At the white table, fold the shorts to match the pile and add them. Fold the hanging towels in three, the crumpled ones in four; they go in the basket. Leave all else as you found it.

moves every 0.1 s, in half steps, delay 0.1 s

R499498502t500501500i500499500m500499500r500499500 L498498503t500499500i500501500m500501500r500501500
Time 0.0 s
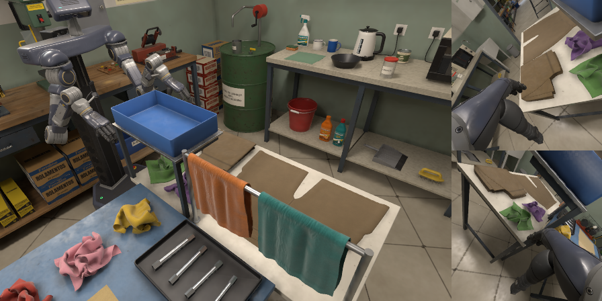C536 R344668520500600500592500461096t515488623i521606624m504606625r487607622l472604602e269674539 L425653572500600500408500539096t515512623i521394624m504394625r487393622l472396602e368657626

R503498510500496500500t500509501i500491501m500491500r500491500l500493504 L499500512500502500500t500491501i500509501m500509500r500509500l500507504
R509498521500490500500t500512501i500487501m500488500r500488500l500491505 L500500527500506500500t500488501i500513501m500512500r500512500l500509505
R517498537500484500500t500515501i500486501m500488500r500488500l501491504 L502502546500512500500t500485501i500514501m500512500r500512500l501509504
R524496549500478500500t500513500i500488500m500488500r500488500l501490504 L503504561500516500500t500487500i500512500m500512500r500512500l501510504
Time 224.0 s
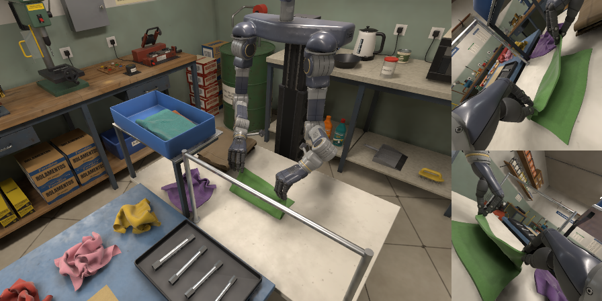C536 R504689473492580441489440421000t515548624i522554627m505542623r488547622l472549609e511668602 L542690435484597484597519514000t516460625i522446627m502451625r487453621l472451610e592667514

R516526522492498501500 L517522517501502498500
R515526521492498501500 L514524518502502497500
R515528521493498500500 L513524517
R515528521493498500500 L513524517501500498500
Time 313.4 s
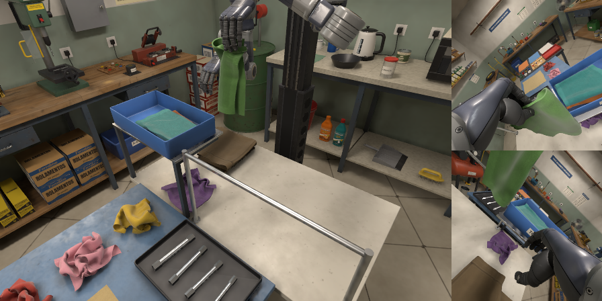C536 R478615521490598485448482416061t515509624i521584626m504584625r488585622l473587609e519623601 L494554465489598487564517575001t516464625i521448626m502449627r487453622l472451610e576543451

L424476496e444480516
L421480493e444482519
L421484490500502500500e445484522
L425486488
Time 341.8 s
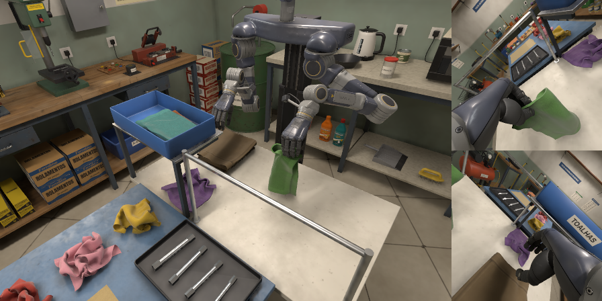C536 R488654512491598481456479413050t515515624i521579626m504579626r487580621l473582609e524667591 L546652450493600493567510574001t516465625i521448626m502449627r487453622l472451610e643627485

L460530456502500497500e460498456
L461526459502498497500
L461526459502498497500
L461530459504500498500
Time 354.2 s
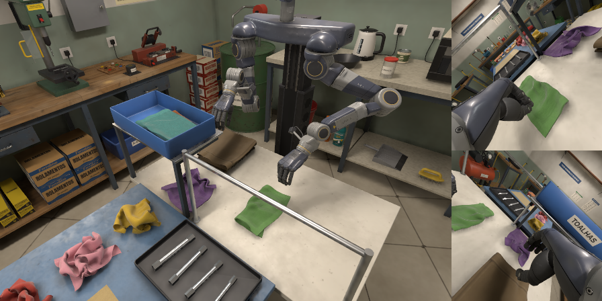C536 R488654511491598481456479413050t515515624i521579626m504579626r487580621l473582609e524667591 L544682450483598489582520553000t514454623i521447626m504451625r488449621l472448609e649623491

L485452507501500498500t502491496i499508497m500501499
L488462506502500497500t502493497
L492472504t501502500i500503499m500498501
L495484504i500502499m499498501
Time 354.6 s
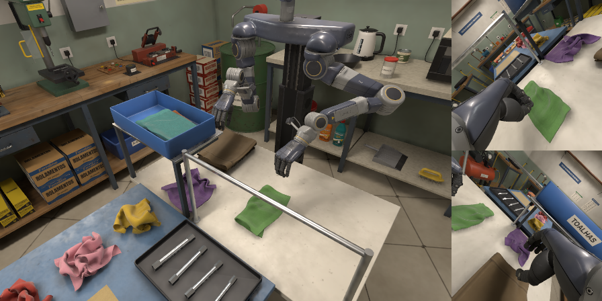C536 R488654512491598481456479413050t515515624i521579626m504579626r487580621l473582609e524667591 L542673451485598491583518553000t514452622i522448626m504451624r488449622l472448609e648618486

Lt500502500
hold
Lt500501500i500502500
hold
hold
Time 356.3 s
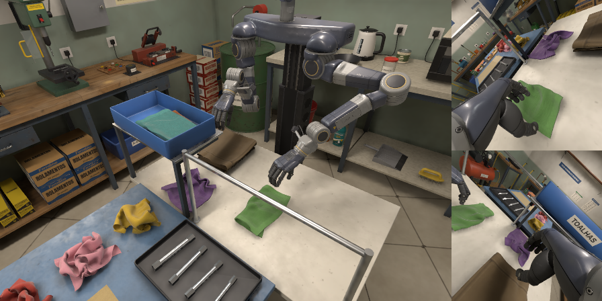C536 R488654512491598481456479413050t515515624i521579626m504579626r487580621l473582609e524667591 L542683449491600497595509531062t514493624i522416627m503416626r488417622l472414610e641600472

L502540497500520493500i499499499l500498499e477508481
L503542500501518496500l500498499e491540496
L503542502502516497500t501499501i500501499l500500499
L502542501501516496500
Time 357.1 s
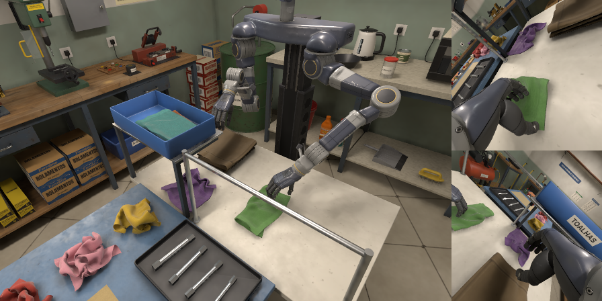C536 R488654512491598481456479413050t515515624i521579626m504579626r487580621l473582609e524667591 L544702448498600500600502507063t515492625i521415625m504414625r487414622l472412609e634610468

L500512503l500500501
hold
hold
hold
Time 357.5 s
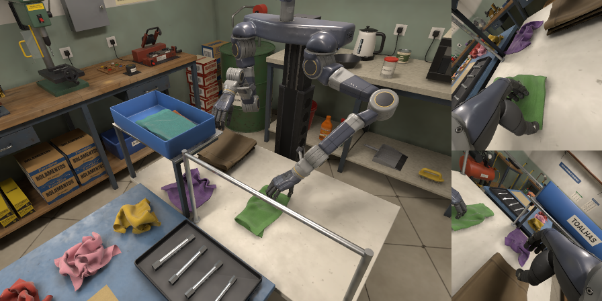C536 R488654512491598481456479413050t515515624i521579626m504579626r487580621l473582609e524667591 L544704448498600500600502506063t515492625i521415625m504414625r487414622l472412609e633614468

L499504502
L499510502
L500512503
L502512501
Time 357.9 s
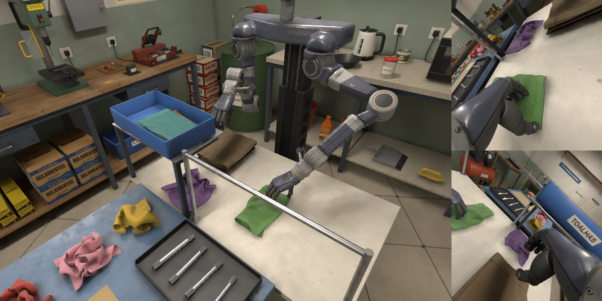C536 R488654512491598481456479413050t515515624i521579626m504579626r487580621l473582609e524667591 L543705448498600500600502506062t515492625i521415625m504415625r487414622l472412610e633615469

L502512501
L502510501500502497500
Li499499501
hold
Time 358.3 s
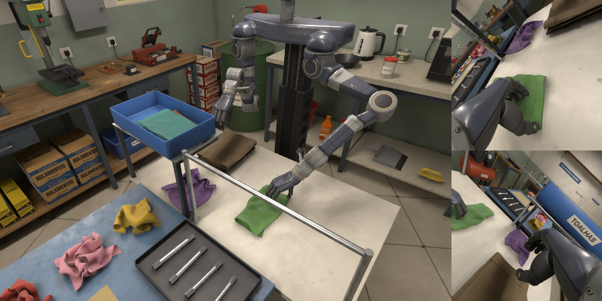C536 R488654512491598481456479413050t515515624i521579626m504579626r487580621l473582609e524667591 L543706447498600499600503505062t516492625i521415625m504415625r487414622l472412610e633616469

Lt499496500i500504500m500504501r500504500l500502500
L502508501501500498500r500505500l500503500
L503508502t500495500i500504500m500505501r500505500l500503499
Lt500496500i500505500m500505500r500505500l500503499e496494495
L506506502500500497500t500496500i500505500m500505500r500505500l500504500
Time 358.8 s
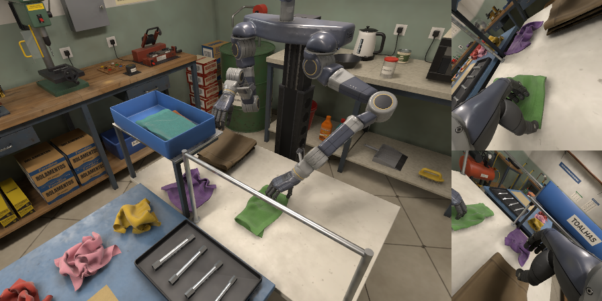C536 R488654512491598481456479413050t515515624i521579626m504579626r487580621l473582609e524667591 L543705447497600500600503505057t515490625i521418625m504418625r487419622l472416610e633617470

Lt500496500i500505500m500505500r500505500l500505500
Lt500496500i500505500m500505500r500505500l500506500
Lt500496500i500505500m500505500r500505500l500505500
Lt500495500i500505500r500505500l500505500
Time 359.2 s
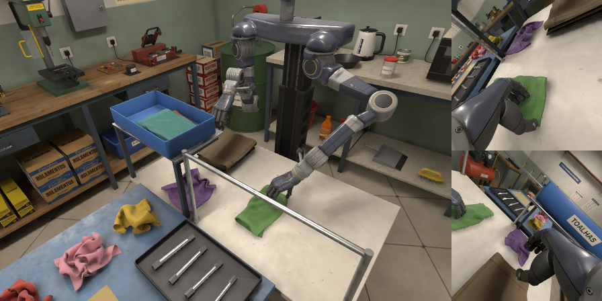C536 R488654512491598481456479413050t515515624i521579626m504579626r487580621l473582609e524667591 L543705447497600499600503505049t515486625i521422625m504422625r487424622l472422609e633616469

Li500505500m500504500r500505500l500505500
Lt500495500i500505500m500504500r500506500l500505500
Lt500495500i500505500m500504501r500506500l500505500
Lt500495500i500505500m500504501r500506500l500505500
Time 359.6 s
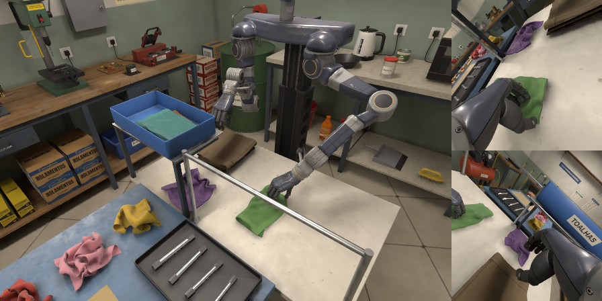C536 R488654512491598481456479413050t515515624i521579626m504579626r487580621l473582609e524667591 L543705447497600499600503505040t515481625i521426625m504426625r487431622l472428609e633616469

Lt500495500i500505500m500504500r500506500l500505500
L505508504t500495500i500505500m500505500r500506500l500505500
Lt500494500i500505500m500505500r500506500l500505500
Lt500494500i500505500r500506499l500505500
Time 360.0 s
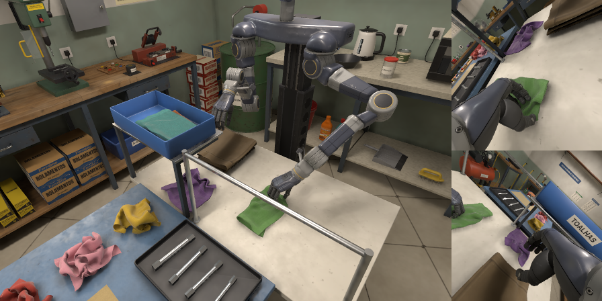C536 R488654512491598481456479413050t515515624i521579626m504579626r487580621l473582609e524667591 L543705447497600499600503505030t515476625i521431626m504431625r487438622l472434609e633616469

Lt500494500i500505500m500504501r500507499l501505500
Lt500494500i500506500m500504501r500506500l501505500
Lt500494500i500506500m500505500r500505500l500505500
Lt500494500i500506500m500505500r500506500l500505500
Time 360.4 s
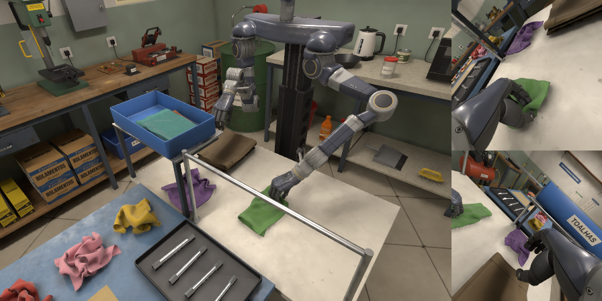C536 R488654512491598481456479413050t515515624i521579626m504579626r487580621l473582609e524667591 L543705447497600499600503505018t515469625i521437626m504437625r487445622l473441609e633616469

Lt500494500i500506500m500505500r500506500l500505500
Lt500493499i500506499m500505500l500505500
L503506502t500492499i500507499m500505500r501503499l500505500
L503496502t500494499i500504500m500505500l500504500
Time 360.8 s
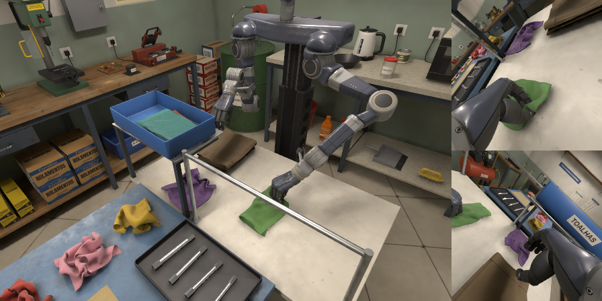C536 R488654512491598481456479413050t515515624i521579626m504579626r487580621l473582609e524667591 L543705447497600499600503505008t515465625i521443626m504442625r487451622l472447609e633616469

L502482504t500496499i500501500m501506500
L499464502t501483495i499508497m501504498r500498500l500499500
L494448501500498500500t503468487i499516493m501508496r500499500
L493440503499496502500t506457477i498523489m501511493e506454492
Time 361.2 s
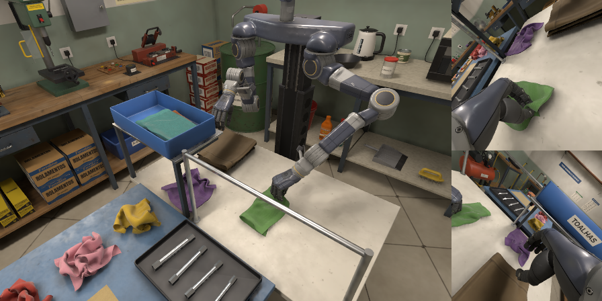C536 R488654511491598481456479413050t515515624i521579626m504579626r487580621l473582609e524667591 L543701447498600500600502505004t515463625i521444626m504445626r488452621l472451609e634612468

L492438504499494504500t506458476i498524489e506454495
L492438504500492507500e512456501
L492440504499488509500e512458504
L492444504497486510500i499525488e513462507
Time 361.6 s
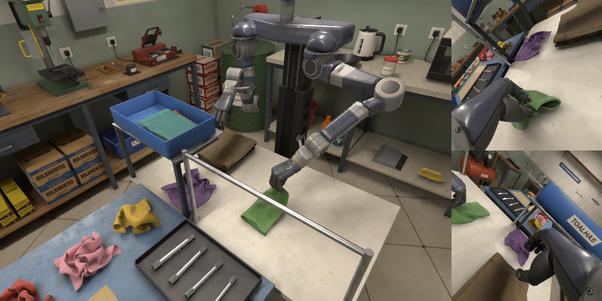C536 R488654512491598481456479413050t515515624i521579626m504579626r487580621l473582609e524667591 L541688448495600499599505509001t515459625i520443626m505444626r488451621l472449609e636602467

L494450505499488512500e510466507
L495460504499490509500e508468503
L495472504499492504500e500476500
L496486505500496503500m500513494e500488500
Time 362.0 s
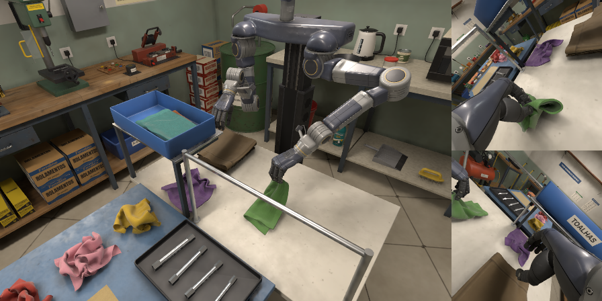C536 R488654512491598481456479413050t515515624i521579626m504579626r487580621l473582609e524667591 L540678448487599497597513518000t515459625i521443626m505444626r488451621l472449609e638593469

Le500498500
hold
hold
hold
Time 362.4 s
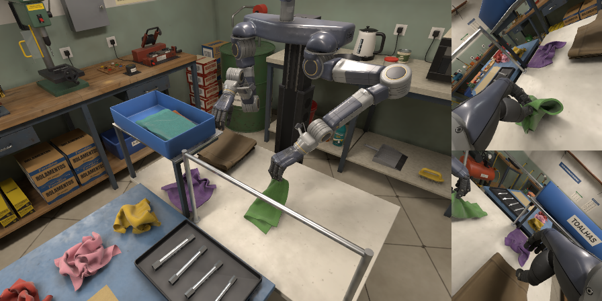C536 R488654512491598481456479413050t515515624i521579626m504579626r487580621l473582609e524667591 L539676448486599497597514520000t515459625i521443626m505443626r488452621l472449609e638592469

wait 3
L497486498500498500500
L492472494500496500500
L490456490500494500500
L489446487500494500500
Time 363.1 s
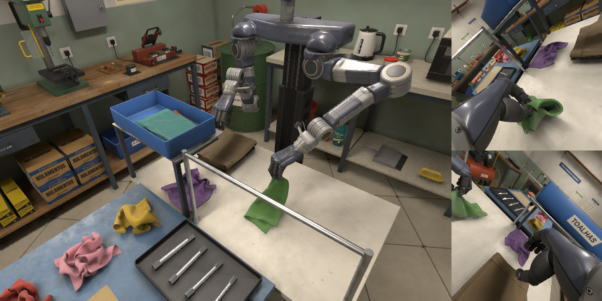C536 R488654512491598481456479413050t515515624i521579626m504579626r487580621l473582609e524667591 L538673447486599497597514521000t515459625i521443626m505443626r488452621l472449609e637589468

L488440486500494500500e493454500
L488436486500492500500e490450500
L488434486500492500500e490456503
L489434487500492500500e495464506
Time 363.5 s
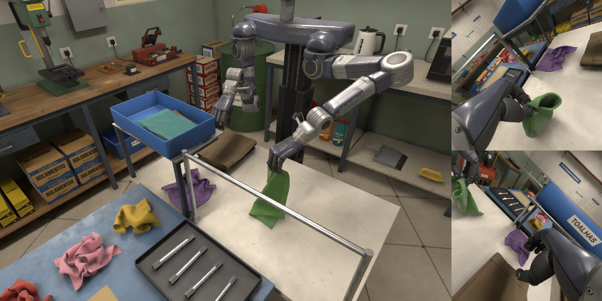C536 R488654512491598481456479413050t515515624i521579626m504579626r487580621l473582609e524667591 L536661443486599496595514526000t515459625i521443626m505443626r488452621l472449609e636580468

L492434487499492502500e503484510
L497432488499494502500e509494511
L497432488500494500500e513504509
L498432486499492502500e511506508
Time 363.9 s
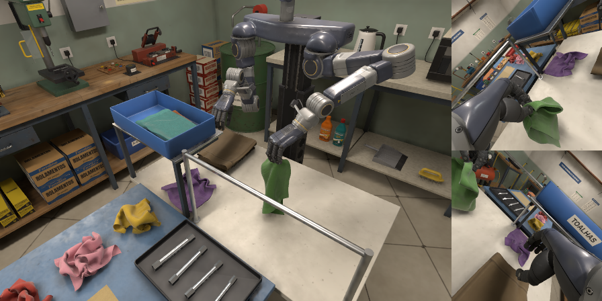C536 R488654512491598481456479413050t515515624i521579626m504579626r487580621l473582609e524667591 L534646440486599496594515531000t515459625i521443626m505443626r488452621l472449609e637575470

L501434486499492502500e510506507
L502434487499492502500e508506506
L504436488499494502500e508514503
L505442489498494503500e508514503
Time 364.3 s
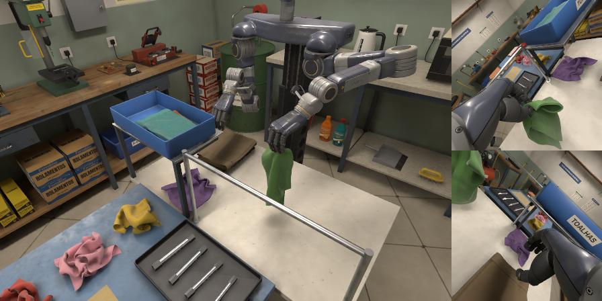C536 R488654512491598481456479413050t515515624i521579626m504579626r487580621l473582609e524667591 L534632436485599494592516537000t514459625i521443626m505443626r488452621l472449609e639576472

L503454492e503500502
L504466495499496502500
L501480498
hold
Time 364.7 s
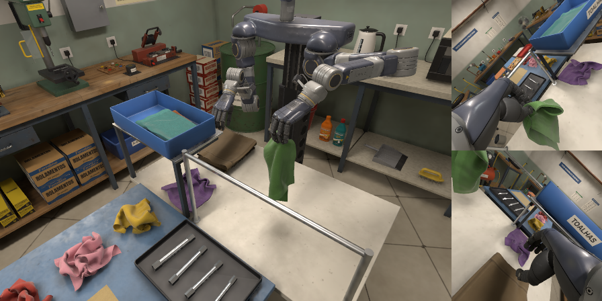C536 R488654512491598481456479413050t515515624i521579626m504579626r487580621l473582609e524667591 L535621434484598493590518540000t514459625i521443626m505443626r488452621l472449609e640576473

hold
hold
hold
hold
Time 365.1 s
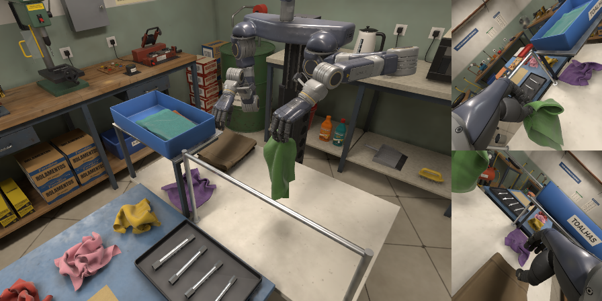C536 R488654512491598481456479413050t515515624i521579626m504579626r487580621l473582609e524667591 L535621434484598493590518540000t514459625i521443626m505443626r488452621l472449609e640576473

L501498506
hold
L499498504
hold
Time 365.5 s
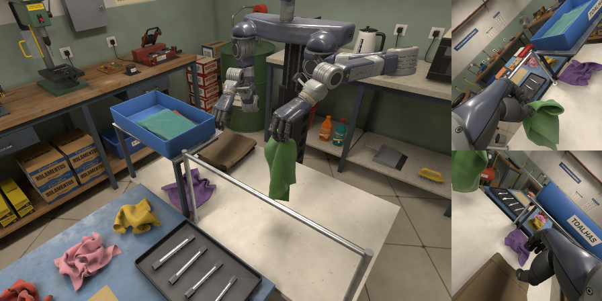C536 R488654512491598481456479413050t515515624i521579626m504579626r487580621l473582609e524667591 L535621434484598493590518540000t514459625i521443626m505443626r488452621l472449609e640576473

hold
hold
hold
hold
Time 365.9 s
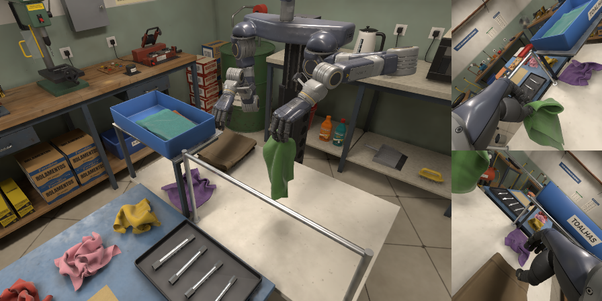C536 R488654512491598481456479413050t515515624i521579626m504579626r487580621l473582609e524667591 L535621434484598493590518540000t514459625i521443626m505443626r488452621l472449609e640576473

hold
hold
hold
hold
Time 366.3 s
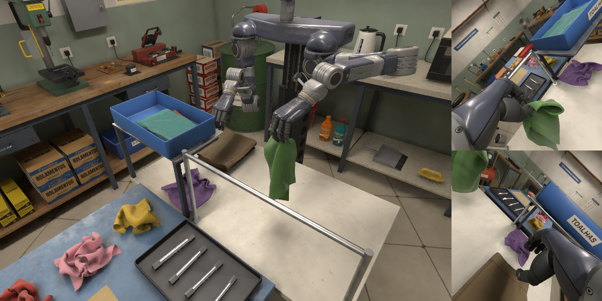C536 R488654512491598481456479413050t515515624i521579626m504579626r487580621l473582609e524667591 L535621434484598493590518540000t514459625i521443626m505443626r488452621l472449609e640576473

hold
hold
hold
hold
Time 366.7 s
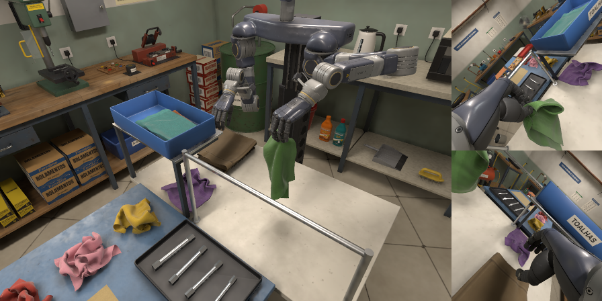C536 R488654512491598481456479413050t515515624i521579626m504579626r487580621l473582609e524667591 L535621434484598493590518540000t514459625i521443626m505443626r488452621l472449609e640576473

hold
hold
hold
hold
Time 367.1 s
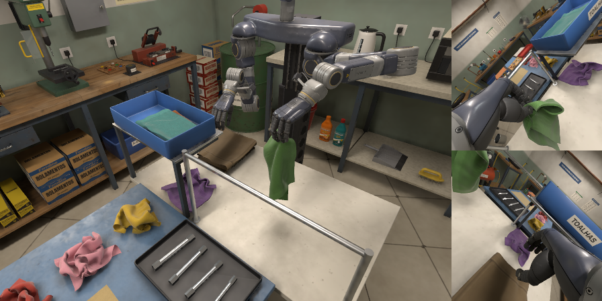C536 R488654512491598481456479413050t515515624i521579626m504579626r487580621l473582609e524667591 L535621434484598493590518540000t514459625i521443626m505443626r488452621l472449609e640576473

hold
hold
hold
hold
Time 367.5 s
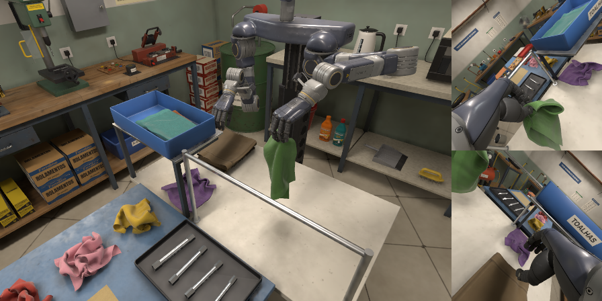C536 R488654512491598481456479413050t515515624i521579626m504579626r487580621l473582609e524667591 L535621434484598493590518540000t514459625i521443626m505443626r488452621l472449609e640576473

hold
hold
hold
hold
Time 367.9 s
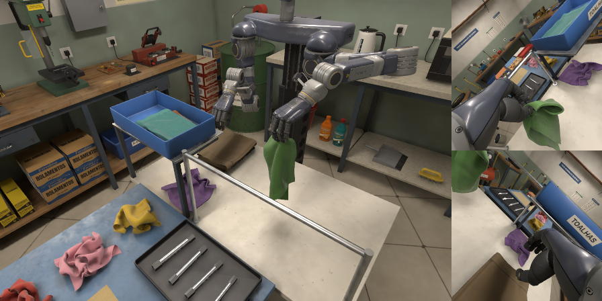C536 R488654512491598481456479413050t515515624i521579626m504579626r487580621l473582609e524667591 L535621434484598493590518540000t514459625i521443626m505443626r488452621l472449609e640576473

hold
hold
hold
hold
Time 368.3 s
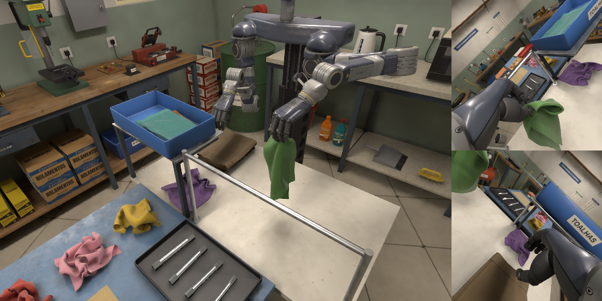C536 R488654512491598481456479413050t515515624i521579626m504579626r487580621l473582609e524667591 L535621434484598493590518540000t514459625i521443626m505443626r488452621l472449609e640576473

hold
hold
Le502526494
Le498540489
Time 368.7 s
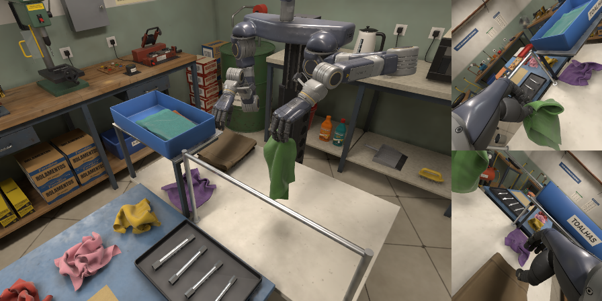C536 R488654512491598481456479413050t515515624i521579626m504579626r487580621l473582609e524667591 L535621434484598493590518540000t514459625i521443626m505443626r488452621l472449609e640576473

R502496504t500506500i500495500m500494500r500495500l500494500 L499498504e500540490
R508488503496500502500 L497496508500498500500
R516480502490500503500t500505500i500495500m500495500r500495500l500495500 L492496514500496500500
R523470499485498507500t500505499m500498499r500496500l500498500 L488496523500492500500
